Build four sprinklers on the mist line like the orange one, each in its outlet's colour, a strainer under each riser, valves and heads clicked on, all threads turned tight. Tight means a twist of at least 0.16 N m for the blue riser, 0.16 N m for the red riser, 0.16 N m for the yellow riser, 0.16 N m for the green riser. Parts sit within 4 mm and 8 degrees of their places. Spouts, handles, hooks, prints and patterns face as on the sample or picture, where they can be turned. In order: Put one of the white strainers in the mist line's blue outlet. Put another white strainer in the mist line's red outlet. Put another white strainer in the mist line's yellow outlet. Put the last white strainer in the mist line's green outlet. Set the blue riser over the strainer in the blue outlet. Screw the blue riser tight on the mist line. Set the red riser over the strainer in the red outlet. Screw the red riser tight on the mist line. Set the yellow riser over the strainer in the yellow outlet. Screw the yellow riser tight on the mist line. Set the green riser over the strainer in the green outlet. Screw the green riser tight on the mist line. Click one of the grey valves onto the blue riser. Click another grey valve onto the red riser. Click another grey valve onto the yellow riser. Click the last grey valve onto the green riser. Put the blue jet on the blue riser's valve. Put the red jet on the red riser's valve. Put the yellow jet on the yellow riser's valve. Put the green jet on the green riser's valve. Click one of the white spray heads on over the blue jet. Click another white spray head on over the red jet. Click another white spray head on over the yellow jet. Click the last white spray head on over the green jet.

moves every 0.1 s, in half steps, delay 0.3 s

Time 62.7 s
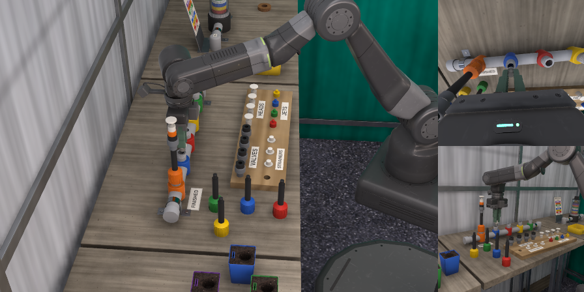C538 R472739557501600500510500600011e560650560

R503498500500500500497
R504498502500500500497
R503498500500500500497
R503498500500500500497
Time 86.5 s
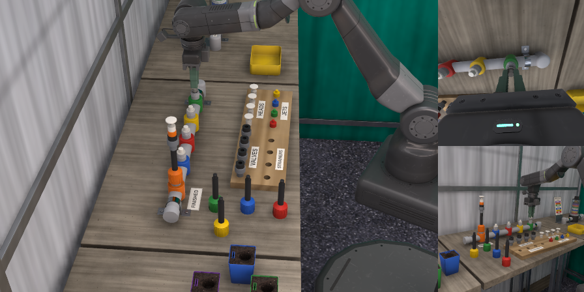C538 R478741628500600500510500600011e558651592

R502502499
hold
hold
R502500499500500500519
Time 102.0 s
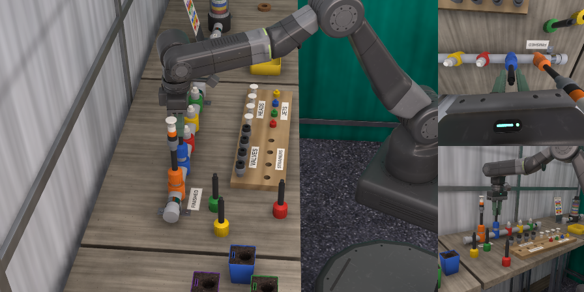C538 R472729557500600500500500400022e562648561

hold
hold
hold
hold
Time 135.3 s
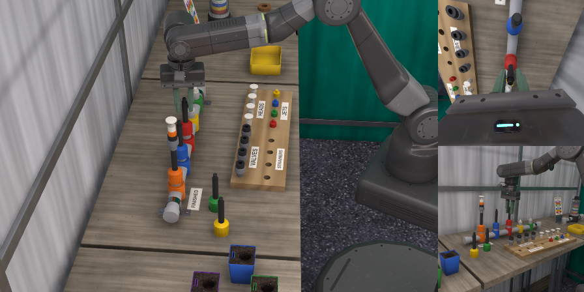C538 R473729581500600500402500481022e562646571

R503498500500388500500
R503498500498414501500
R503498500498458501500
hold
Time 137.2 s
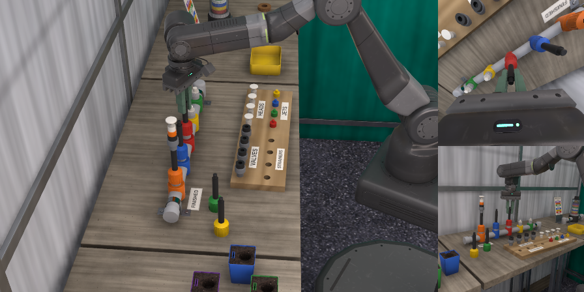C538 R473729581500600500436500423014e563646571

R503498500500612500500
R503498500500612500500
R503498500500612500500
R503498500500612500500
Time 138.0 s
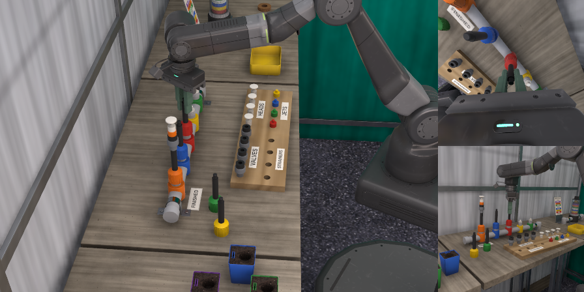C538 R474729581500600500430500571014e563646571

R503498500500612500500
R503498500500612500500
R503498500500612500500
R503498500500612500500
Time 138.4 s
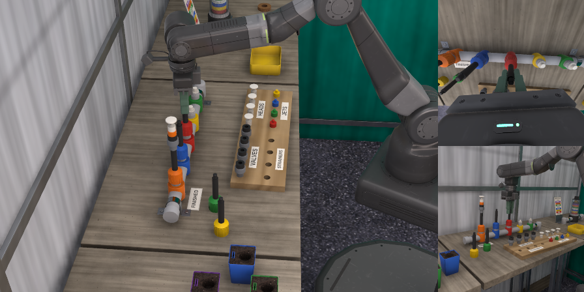C538 R474730581500600500506500600014e563646571

R503498500500612500500
R503498500500612500500
R503498500500612500500
R503498500500612500500
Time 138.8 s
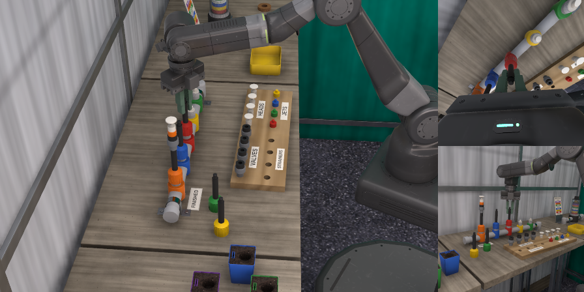C538 R474730581500600500578500563014e562646571

R503498500500612500500
R503498500500614500500
R503498500500614500500
R503498500500612500500
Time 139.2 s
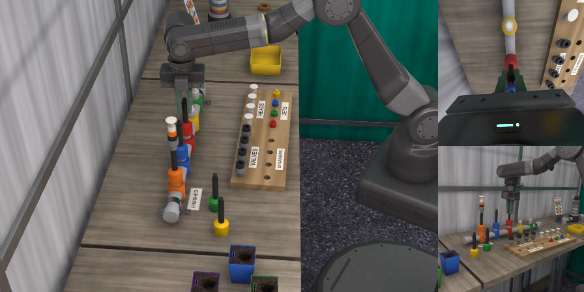C538 R474730581500600500599500485014e562646571

R503498500500604500500
R503498500500566500500
hold
hold
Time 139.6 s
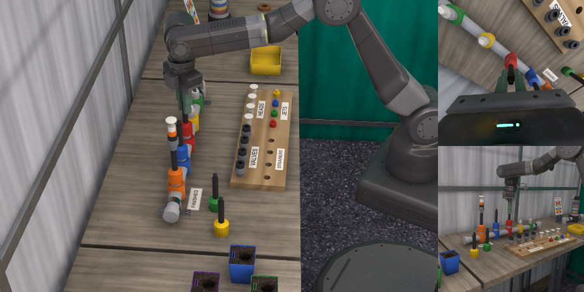C538 R473730581500600500554500416014e562646571

R503498500500500500500
R503498500500500500510
R503498500500500500508
hold
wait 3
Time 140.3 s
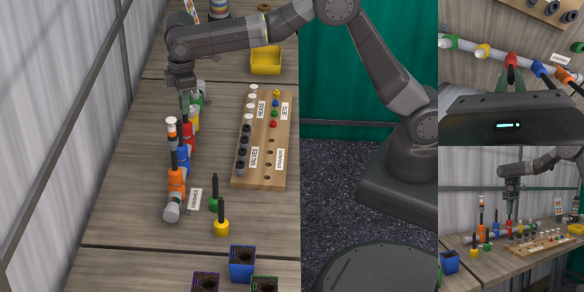C538 R473730581500600500528500404014e562646571

R504498502500492500500
R504498502500454500500
R503498500500412500500
R503498500500392500500
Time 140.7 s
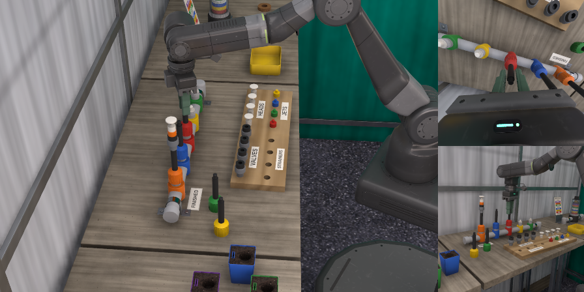C538 R473730581500600500528500404022e562646571

R503498500498388501500
R503498500498388501500
R503498500500388500500
R503498500500388500500
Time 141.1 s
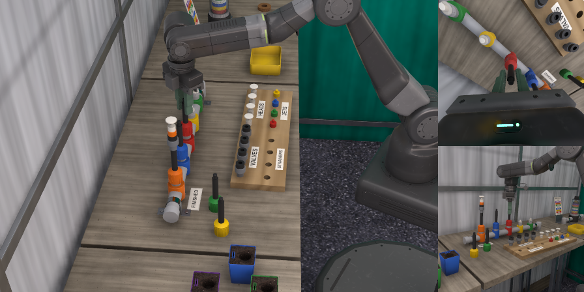C538 R474730581501600500574500432022e562646571

R503498500500388500500
R503498500500388500500
R503498500500388500500
R501498502500388500500
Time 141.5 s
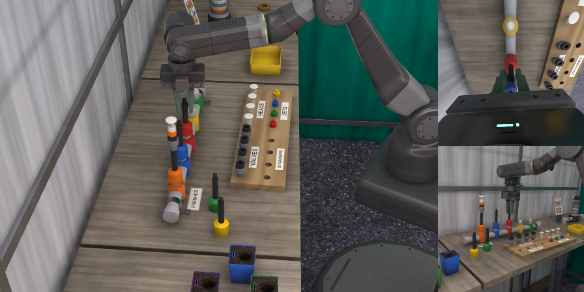C538 R474730581500600500600500509022e562646571

R502498503500388500500
R504498502500388500500
R503498500500388500500
R503498500500388500500
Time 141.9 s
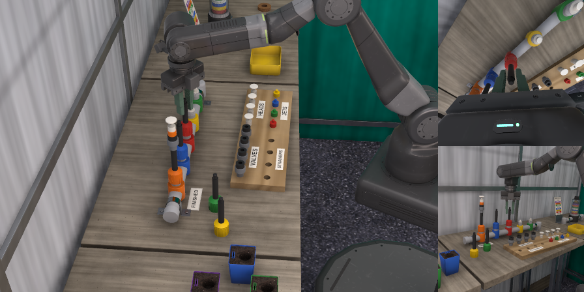C538 R473730581500600500560500580022e562646571

R503498500500388500500
R503498500500390500500
R503498500500390500500
R503498500500388500500
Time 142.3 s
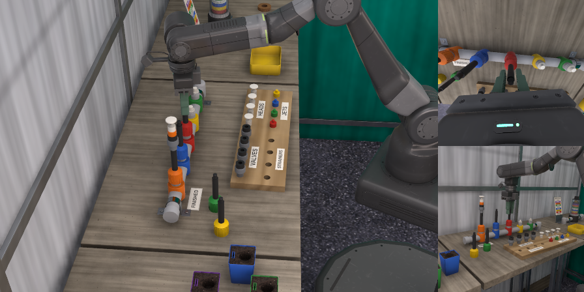C538 R474730581500600500481500598022e562646571

R503498500500388500500
R503498500500388500500
R503498500500388500500
R503498500500388500500
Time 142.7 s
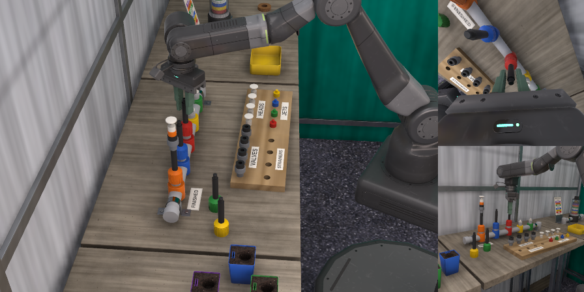C538 R474730581500600500415500552022e562646571

R503498500500388500500
R503498500500388500500
R503498500498388501500
R503498500498388501500
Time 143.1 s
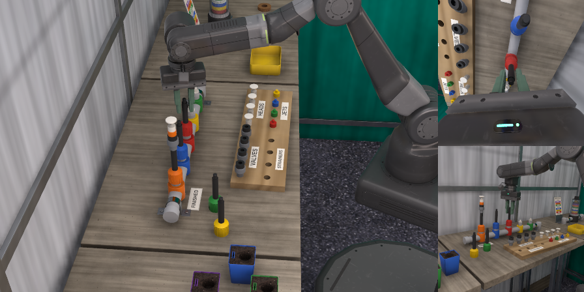C538 R474730581500600500404500471022e562646571

R502496503500396500500
R503496500500434500500
R503498500500476500500
hold
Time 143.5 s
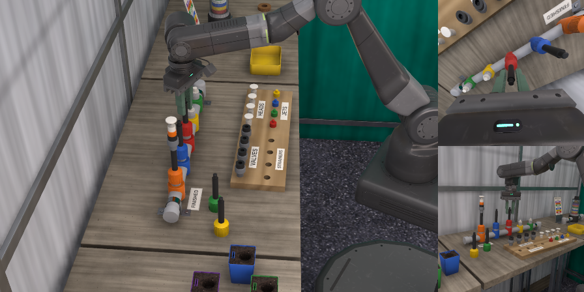C538 R474730581500600500457500410022e563646571

hold
R503498500500500500486
hold
hold
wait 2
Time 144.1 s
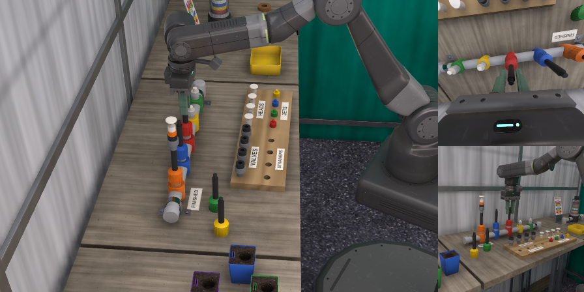C538 R474730581500600500485500401022e562646571

hold
R503498500500526500500
R503498500500570500500
R503498500500600500500
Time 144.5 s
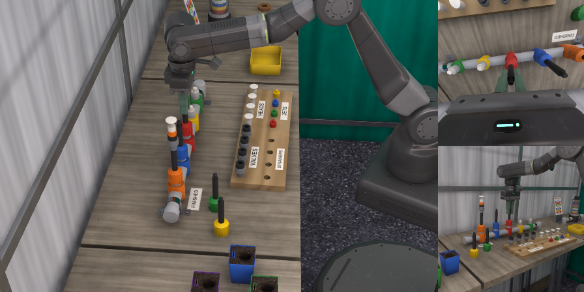C538 R474730581500600500485500401014e562646571

R503498500500610500500
R503498500500612500500
R504498502500612500500
R504498502500612500500
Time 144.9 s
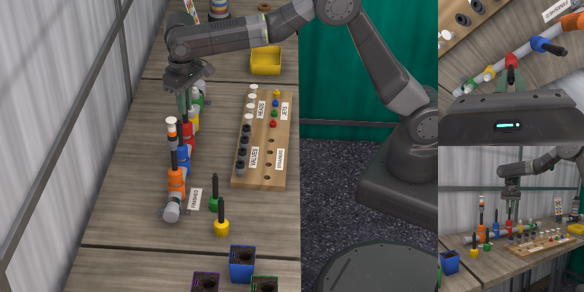C538 R474730581500600500436500423014e562646571

R504498502500612500500
R504498502500612500500
R504498502500612500500
R504498502500612500500
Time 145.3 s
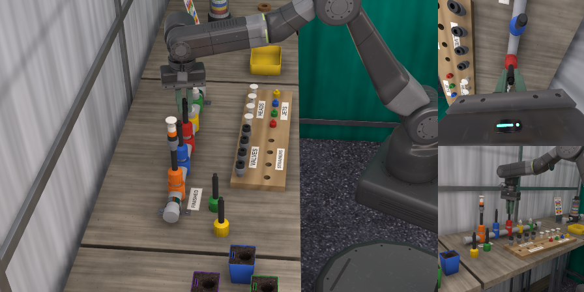C538 R474730581500600500400500495014e562646571

R504498502500612500500
R504498502502612499500
R504498502502612499500
R504498502500612500500
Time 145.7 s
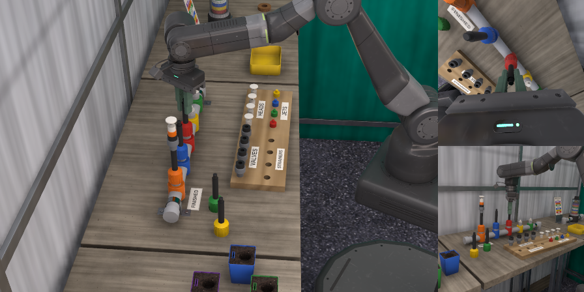C538 R473730581500600500429500571014e563646571

R504498502500612500500
R504498502500612500500
R504498502500612500500
R504498502500612500500
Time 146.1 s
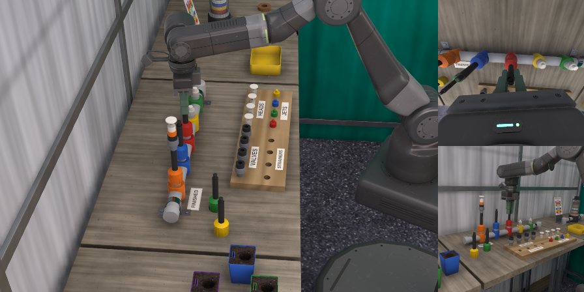C538 R473730581500600500505500600014e563646571

R506498501500612500500
R504498499500614500500
R503498500500612500500
R503498500500612500500
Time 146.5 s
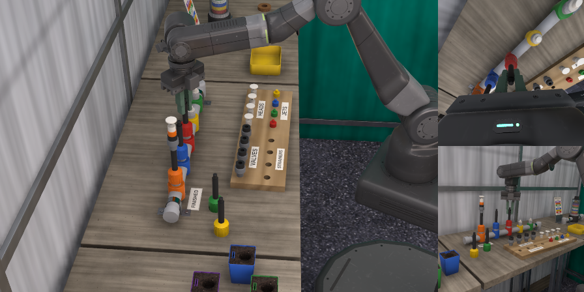C538 R473730581500600500578500563014e563646571

R503498500500612500500
R503498500500612500500
R503498500500612500500
R503498500500612500500
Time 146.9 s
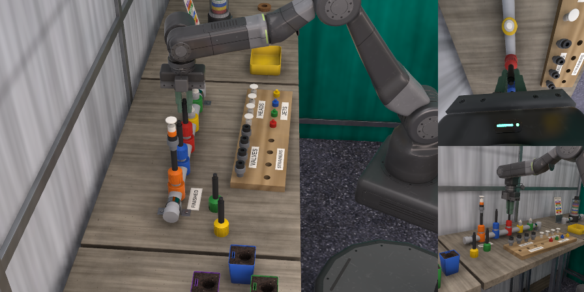C538 R474730581500600500599500484014e562646571

R503498500500612500500
R503498500500588500500
R503498500500544500500
hold
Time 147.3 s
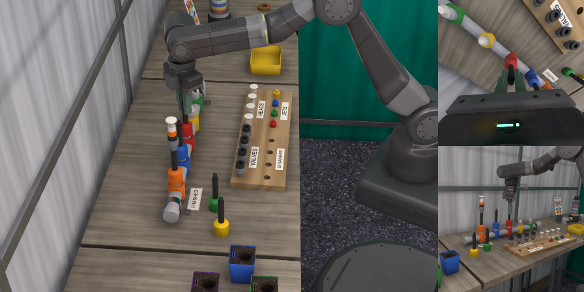C538 R474730581500600500555500416014e562646571

hold
R503498500500500500510
R503498500500500500508
hold
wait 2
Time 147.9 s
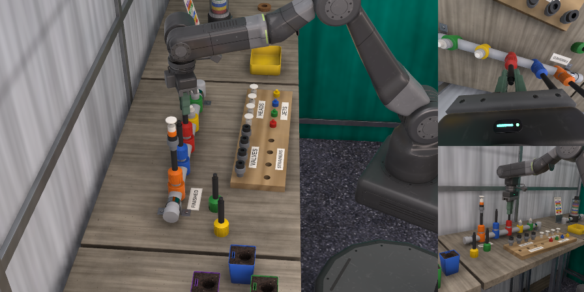C538 R474730581500600500528500404014e562646571

hold
R503498500500492500500
R503498500500452500500
R503498500500412500500
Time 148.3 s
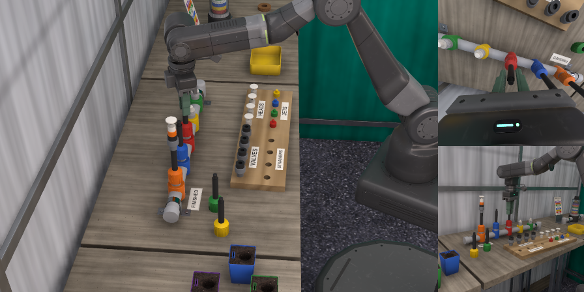C538 R474730581500600500528500404022e562646571

R504498502500392500500
R504498502498388501500
R503498500498388501500
R503498500500388500500
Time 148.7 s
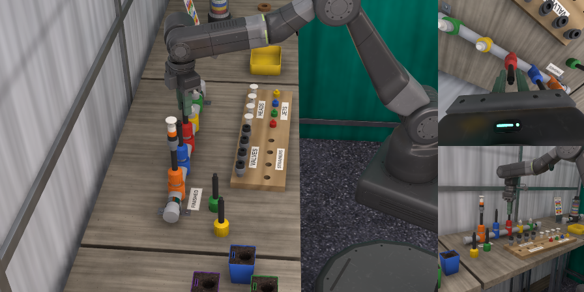C538 R474730581500600500558500419022e562646571

R503498500500388500500
R501498502500388500500
R501498502500388500500
R503498500500388500500
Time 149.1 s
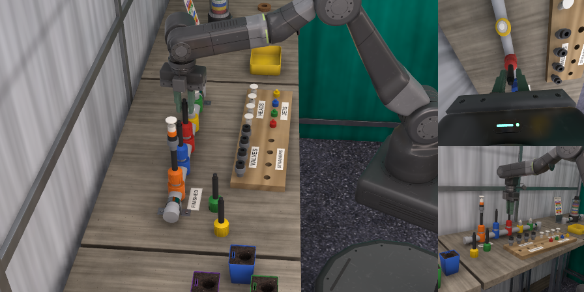C538 R474730581500600500599500489022e562646571

R503498500500388500500
R503498500500388500500
R503498500500388500500
R503498500500388500500
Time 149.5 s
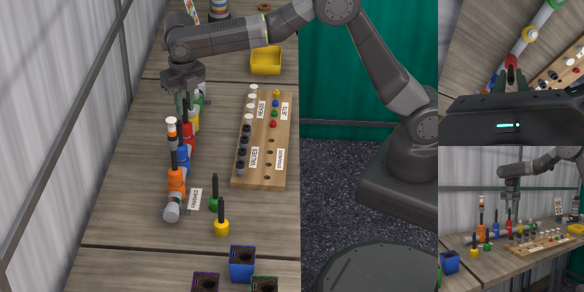C538 R474730581500600500575500566022e562646571

R503498500500388500500
R503498500500388500500
R503498500500388500500
R503498500500388500500
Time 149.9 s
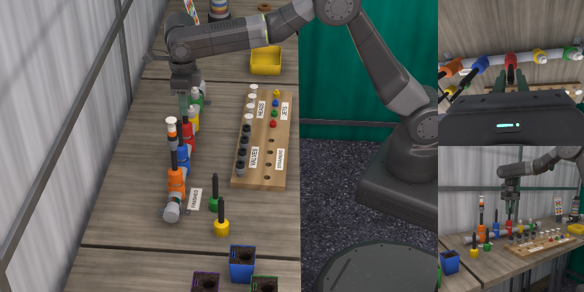C538 R474730581500600500501500600022e562646571

R503498500500388500500
R503498500500390500500
R503498500500390500500
R503498500500388500500
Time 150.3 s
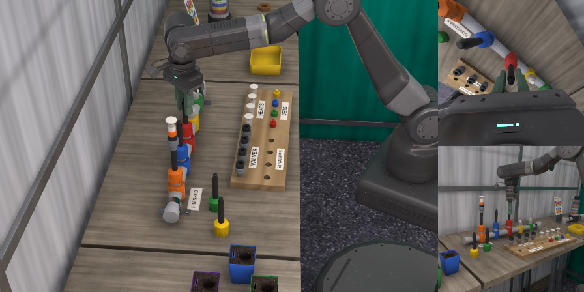C538 R474730581500600500427500568022e562646571

R503498500500388500500
R503498500498388501500
R503498500498388501500
R502498503500388500500
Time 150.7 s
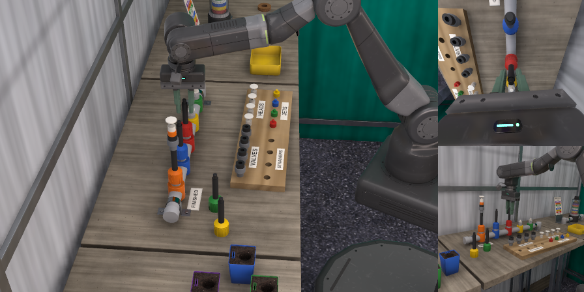C538 R474730581500600500400500492022e562646571

R501498502500388500500
R503498500500396500500
R503498500500434500500
hold
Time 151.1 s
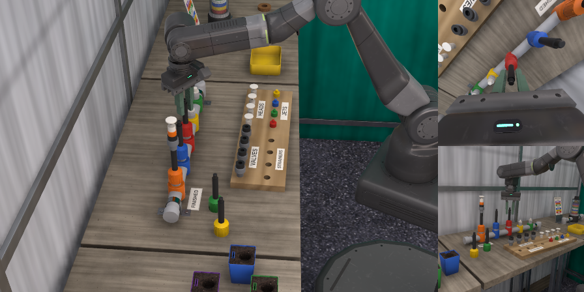C538 R474730581500600500439500420022e562646571

R503498500500496500500
hold
hold
R503498500498500501486
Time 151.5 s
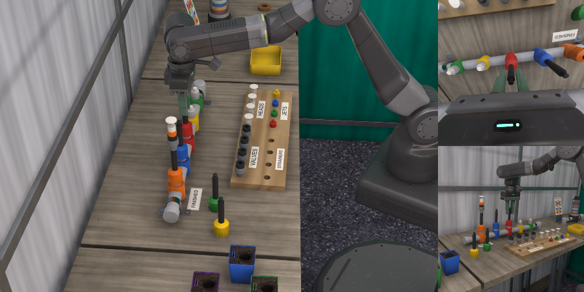C538 R473730581500600500485500401022e562646571

hold
hold
hold
R503498500500508500500
R503498500500546500500
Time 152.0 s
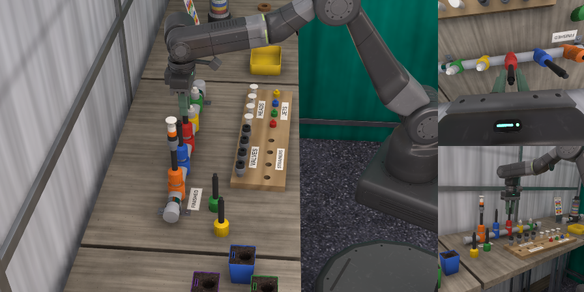C538 R474730581500600500486500401015e562646571

R503498500500586500500
R503498500500604500500
R504498502500608500500
R504498502500608500500
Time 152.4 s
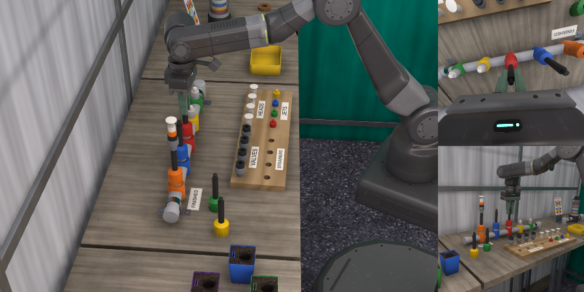C538 R474730581500600500472500404014e562646571

R504498502502608499500
R504498502502608499500
R504498502500608500500
R504498502500608500500
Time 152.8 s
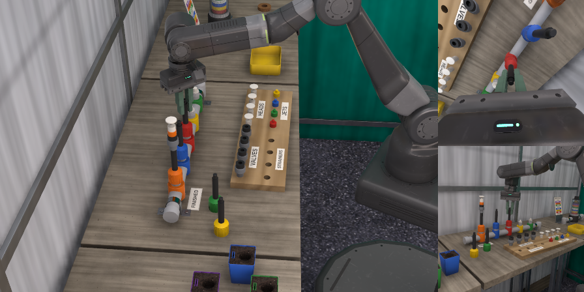C538 R474730581500600500412500452014e562646571

R504498502500608500500
R504498502500608500500
R504498502500608500500
R504498502500608500500
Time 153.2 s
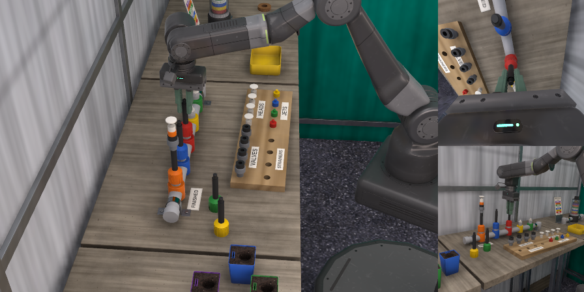C538 R474730581500600500405500530014e563646571

R504498502500608500500
R504498502500608500500
R504498502500608500500
R504498502500608500500
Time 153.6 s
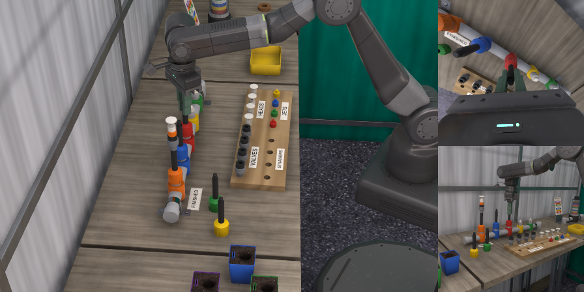C538 R473731581500600500456500590014e563646571

R504498502500608500500
R503498500500610500500
R503498500500608500500
R504498502500594500500
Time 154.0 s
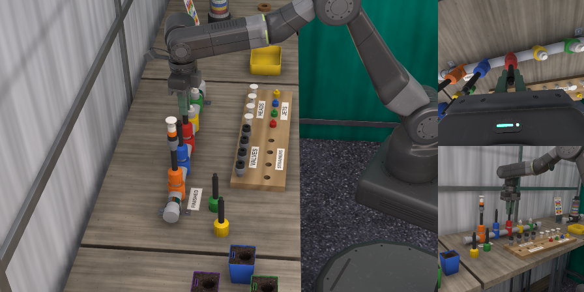C538 R473731581500600500534500594014e562646571

R504498502500574500500
R504498502500542500500
R504498502500516500500
hold
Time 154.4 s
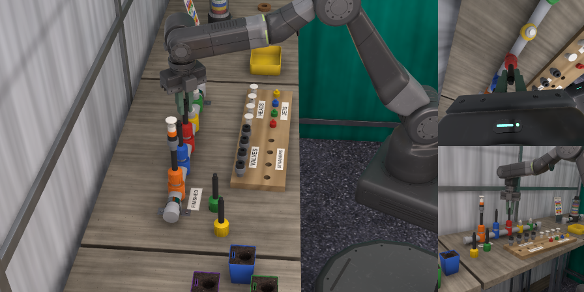C538 R474731581500600500589500545014e562646571

hold
R504498502500500500516
hold
hold
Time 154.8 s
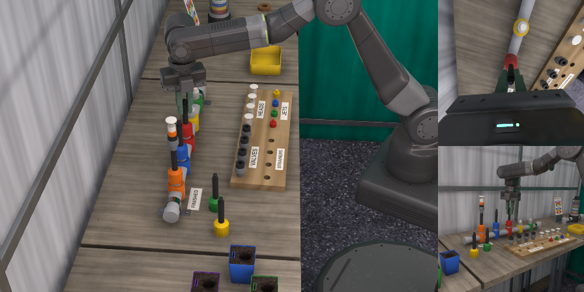C538 R474731581500600500596500528014e562646571

hold
R500494500
R502476499
R503454500500498500500
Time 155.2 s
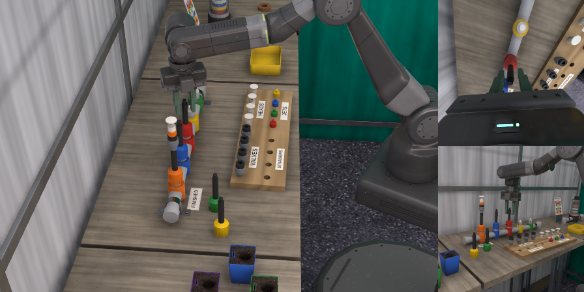C538 R474731581500600500596500528030e562646571

R504426499500492500500
R505406494500482500500
R510400477500474500500
R515406458500468500500
